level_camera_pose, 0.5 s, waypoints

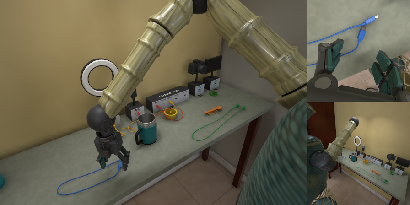R -172 548 483, 2 99 11, 99 0 -14, 75. Base. Camera 624, -2 51 86, 100 4 0
R457637371502599511599500486075 B500500500

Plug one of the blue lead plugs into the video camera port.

R457637371501600509599500488075
